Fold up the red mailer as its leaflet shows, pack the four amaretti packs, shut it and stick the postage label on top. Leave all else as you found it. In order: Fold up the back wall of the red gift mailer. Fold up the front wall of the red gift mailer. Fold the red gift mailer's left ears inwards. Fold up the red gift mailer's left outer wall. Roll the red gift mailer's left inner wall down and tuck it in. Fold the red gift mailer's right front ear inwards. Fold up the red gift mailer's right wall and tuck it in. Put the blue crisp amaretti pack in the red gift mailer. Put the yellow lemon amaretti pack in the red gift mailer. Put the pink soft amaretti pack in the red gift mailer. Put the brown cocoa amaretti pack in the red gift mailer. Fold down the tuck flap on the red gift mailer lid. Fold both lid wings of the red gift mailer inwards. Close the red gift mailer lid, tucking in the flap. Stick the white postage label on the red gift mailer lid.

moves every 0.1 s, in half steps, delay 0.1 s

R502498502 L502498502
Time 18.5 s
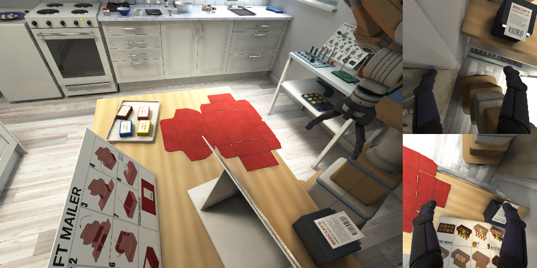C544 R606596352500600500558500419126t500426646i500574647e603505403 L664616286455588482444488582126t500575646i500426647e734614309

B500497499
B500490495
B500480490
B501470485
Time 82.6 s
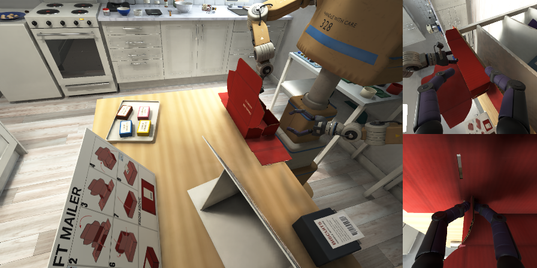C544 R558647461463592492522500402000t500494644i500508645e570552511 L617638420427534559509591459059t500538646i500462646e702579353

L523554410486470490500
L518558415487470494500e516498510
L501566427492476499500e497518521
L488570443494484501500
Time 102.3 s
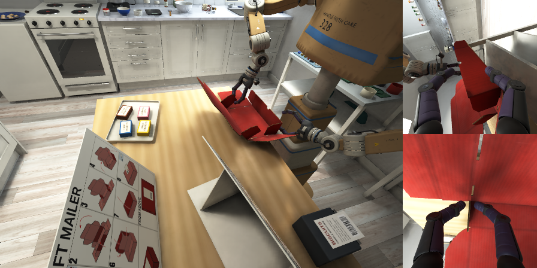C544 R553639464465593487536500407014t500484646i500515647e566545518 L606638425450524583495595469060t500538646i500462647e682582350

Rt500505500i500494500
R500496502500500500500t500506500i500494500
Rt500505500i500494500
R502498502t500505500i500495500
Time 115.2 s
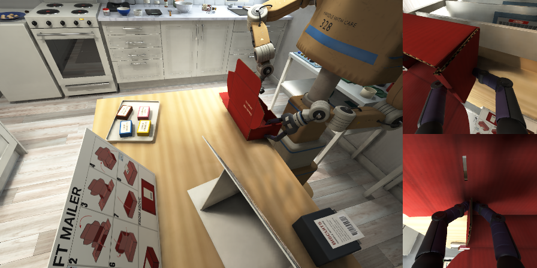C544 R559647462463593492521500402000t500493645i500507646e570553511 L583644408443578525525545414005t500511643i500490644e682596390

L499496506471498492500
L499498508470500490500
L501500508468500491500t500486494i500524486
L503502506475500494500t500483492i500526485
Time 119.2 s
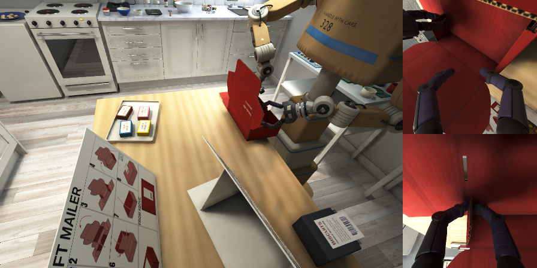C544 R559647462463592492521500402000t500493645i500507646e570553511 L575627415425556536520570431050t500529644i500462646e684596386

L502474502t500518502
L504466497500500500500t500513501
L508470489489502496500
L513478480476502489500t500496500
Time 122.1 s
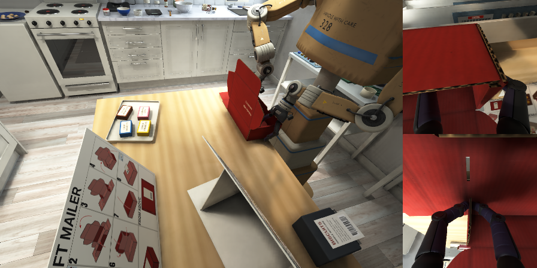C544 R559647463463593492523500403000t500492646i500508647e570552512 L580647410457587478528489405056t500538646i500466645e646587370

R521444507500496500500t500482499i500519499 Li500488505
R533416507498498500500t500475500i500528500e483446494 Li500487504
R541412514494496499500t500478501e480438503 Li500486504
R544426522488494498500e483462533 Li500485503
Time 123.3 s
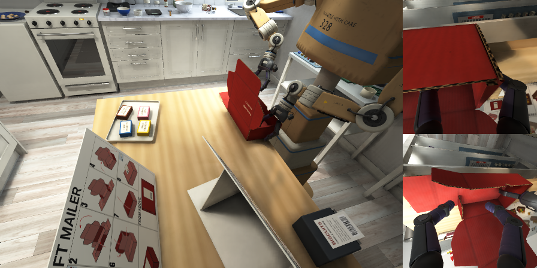C544 R582623474472581449542462417059t500462646i500538646e577551562 L581647410457587478528489404056t500538646i500466646e647587370

R526492528460490506500 Li500479502
R528498528460492506500
R530506524462496504500 Li500478502
R529516520464500499500
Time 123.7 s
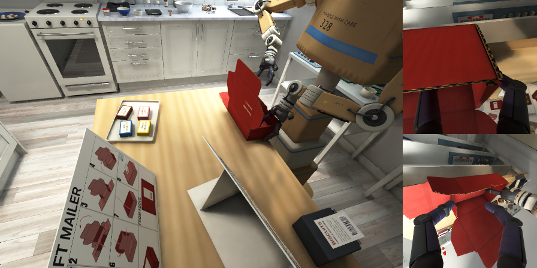C544 R589621480475564427549443433059t500462646i500538646e596554582 L581647410457587478528489405057t500538646i500465646e646587370

R518534510469510493500 Li500477502
R508548497478520487500
R490552489486524484500 Li500476501
R474550488489522481500e497540468
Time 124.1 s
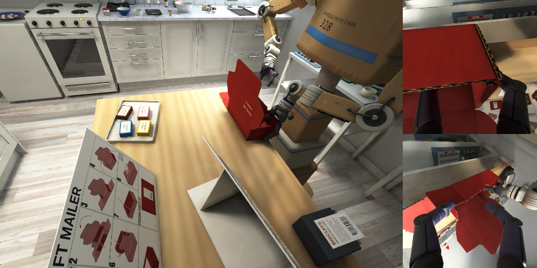C544 R593628482472548417541428445059t500462646i500538646e603560582 L581647410457587477528489405057t500538646i500465646e646587370

R454530489494506487500 Li500475501
R440510489497488492500
R441500482497476494500 Li500475501
R444500474495468495500
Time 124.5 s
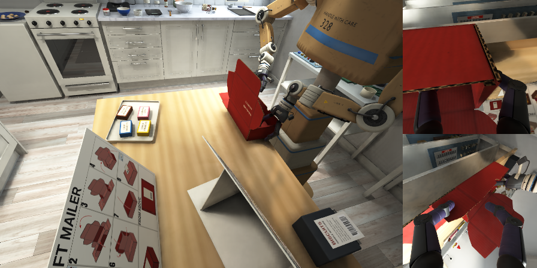C544 R584635479473546415531421448059t500462646i500538646e599563578 L581647410457587477528489405058t500538646i500464646e646586370

R456500460497464492500
R466500450500464488500 Li500474501
R482500444502466486500
R495502440504468485500
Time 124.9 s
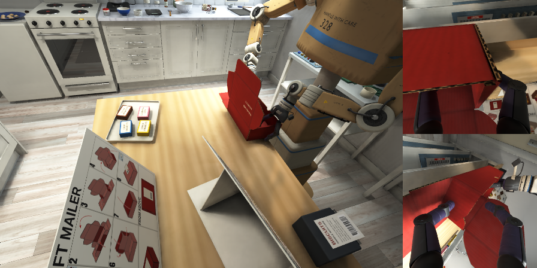C544 R575636472498544410537417459059t500462646i500538646e589561570 L581646410457587477528489405058t500538646i500464646e646587370

R513504437508468485500
R530504441510470484500
R545506451514476484500 Li500473501
R555508464514482484500e477496451
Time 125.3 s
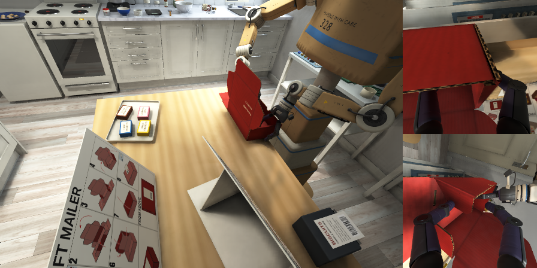C544 R578637459524546414536414464059t500462646i500538646e579562555 L581647410457587478528489405058t500538646i500464646e647587370

R542506482511488490500
hold
hold
R502498502 Li500472500
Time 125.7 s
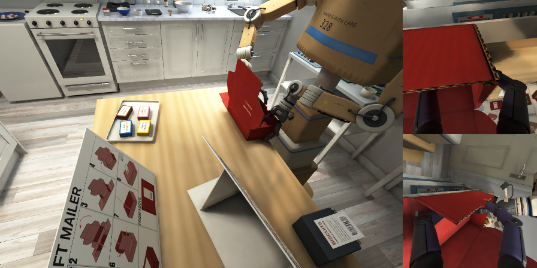C544 R585638454534550421534414461060t500461646i500538646e576561548 L581647409457587478528489404058t500538646i500464646e647587370

R478494517493510507500
R451488540486522516500
R452486556487528520500
R469488561492532517500
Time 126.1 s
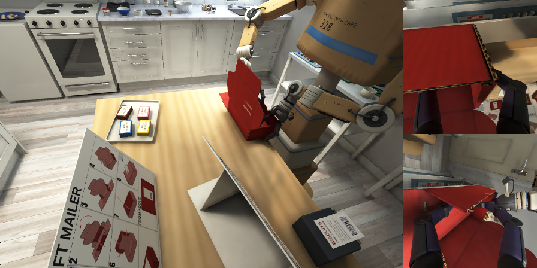C544 R580637458525548416536415462060t500461646i500538646e578561554 L581647409457587478528489405059t500538646i500463646e647587370

R487490561500534512500
R500490557507536507500
R508490553509536505500
R512492551510536502500
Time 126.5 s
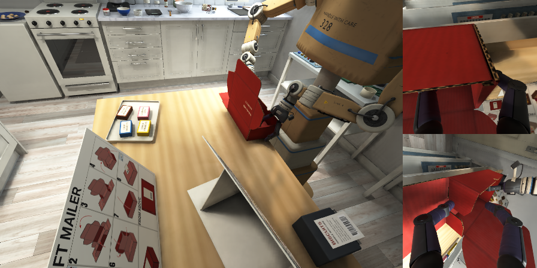C544 R575635471499549413534418453060t500462646i500538646e587559570 L581647409457587478528489405059t500538646i500463646e647587370

R515492548510538501500
R517492544508538501500
R517494544504538501500
R519498544502538502500
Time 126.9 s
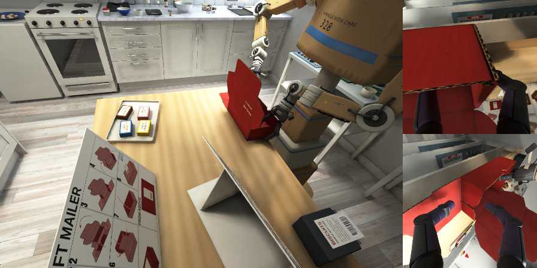C544 R577634482475556421519423440060t500462646i500538646e596557580 L581647409457587477528489405059t500538646i500463646e647587370

R525504547500538502500
R530512550497536505500e541530504
R540540549492526503500
R546568540488514504500
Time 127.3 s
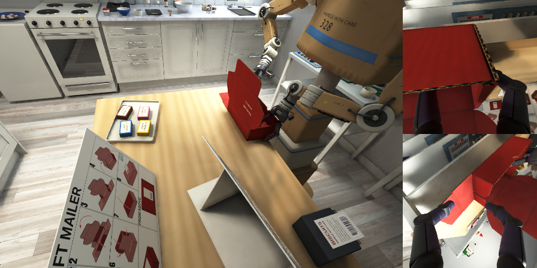C544 R582635493454556431503423436060t500462646i500538646e605561583 L581647409457587477528489405059t500538646i500463646e647587370

R533592521481504507500
R511598504477498509500 Li500473501
R502566498485496506500
hold
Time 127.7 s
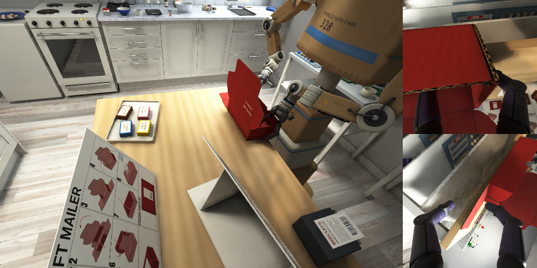C544 R588653499449544426504415447060t500462646i500538646e614575575 L581647409457587477528489405059t500538646i500463646e647587370

R498504500
R498500500
hold
hold
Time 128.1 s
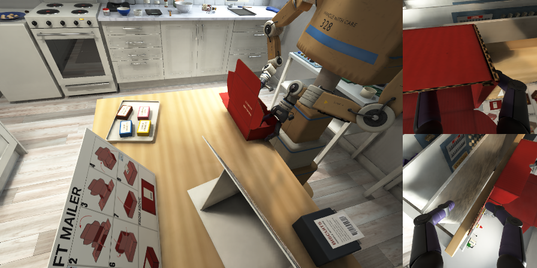C544 R588656499449542425505414449060t500462646i500538646e615577573 L581646409457587477528489405059t500538646i500463646e647587370

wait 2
R498498498
hold
R498498498
hold
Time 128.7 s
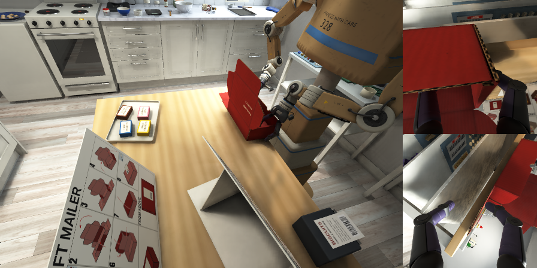C544 R588656498449542425505414448060t500462646i500538646e615577573 L581646409457587477528489405059t500538646i500463646e647587370

hold
hold
R495536497494498503500
R485566494491498505500
R464558487492498503500
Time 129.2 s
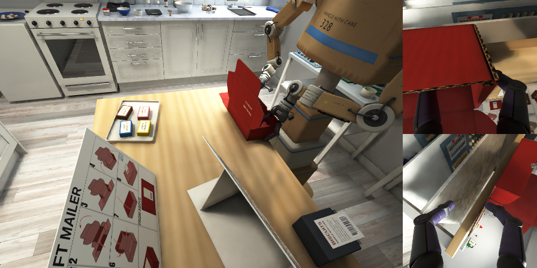C544 R587659498449541424506414450060t500462646i500538646e617580571 L581646409457587477528489405059t500538646i500463646e647587370

R443532484496498503500
R437498483
R449468485
R468452491508504497500e441456541
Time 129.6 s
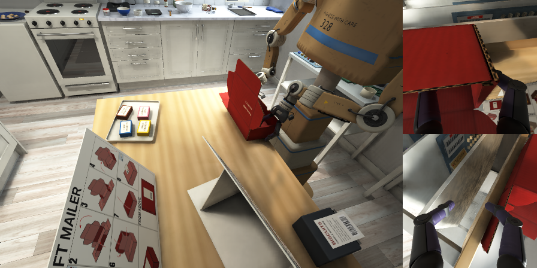C544 R577666495449535421509412454060t500462646i500538646e618587560 L581646409457587477528489405059t500538646i500463646e647587370

R489444496511504494500
R502440498513504492500
R505440493513504492500
R502440488515506492500
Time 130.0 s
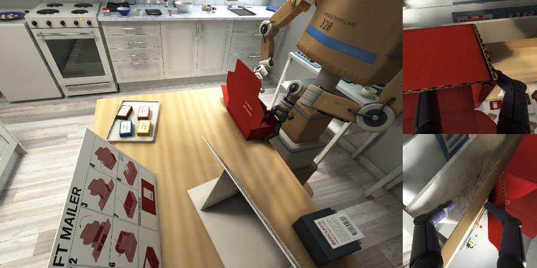C544 R573655494448543426504415448058t500462646i500536646e607576570 L581646409457587477528489405059t500538646i500463646e647587370

R497444482513504494500i500503501
R497458480508502497500 Li500473500
R497472482i500503501
R497474482i500503500
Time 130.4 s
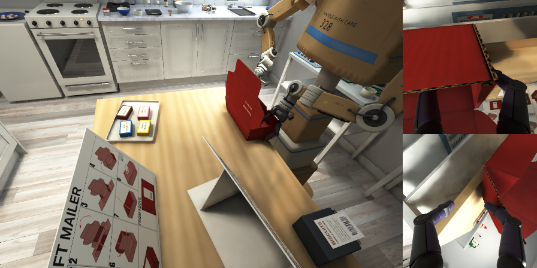C544 R573644491448552432498420440059t500462646i500537647e603568576 L581646409457587477528489405059t500538646i500463646e646587370

R497468478
R500466472496498501500
R501464465492496503500
R492466459489496506500e486504486
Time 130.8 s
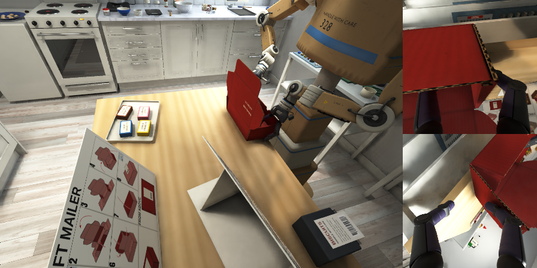C544 R573638487448551432499420441059t500462646i500538647e602567576 L581646409457587477528489405059t500538646i500463646e647587370

R479472453485494508500
R469482442477492511500
R468490436476490514500
R488500443498490512500i500502499
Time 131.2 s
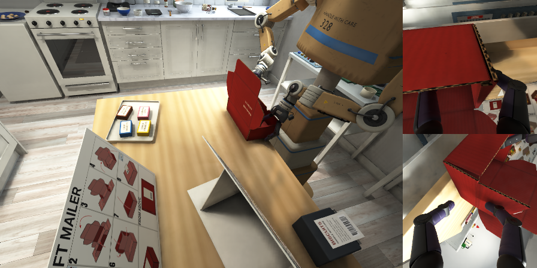C544 R569632476449539424506413451060t500462646i500538647e599570571 L581646409457587477528489405059t500538646i500463646e646587370

R505506453522492509500
R513506462535492507500
R512506472539492506500i500503501
R509506478539494504500i500501501
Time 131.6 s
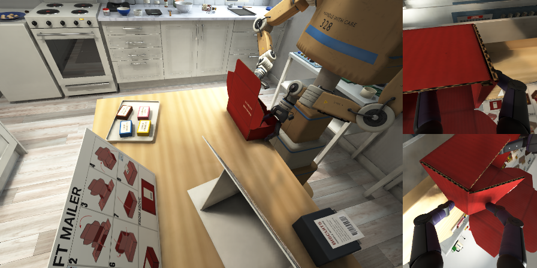C544 R568633466451542424516419444061t500462646i500539646e596573565 L581646409457587477528489405059t500538646i500463646e647587370

R506504483539494502500e470494472
R508506483539494502500t500503500i500496500e467494466
R508508483537494503500t500507499i500490499
R506504487522496501500
